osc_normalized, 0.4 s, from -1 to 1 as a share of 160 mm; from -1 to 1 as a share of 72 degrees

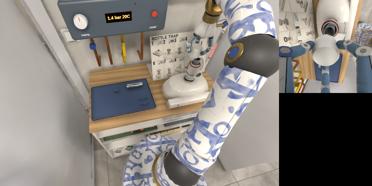R 543 -226 326, 12 -4 -99, -90 42 -13, 52, tips 0 -35 146, 30 17 146, -29 17 146. Base. Camera 14 140 714, 60 -9 -80, -14 -99 0

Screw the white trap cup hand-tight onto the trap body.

[-0.018, -0.041, -0.073, 0.020, 0.085, 0.019, 0.47, 0.000, 0.000, 0.000, 0.000, 0.000, 0.000, 0.000, 0.000, 0.000, 0.000, 0.000, 0.000]
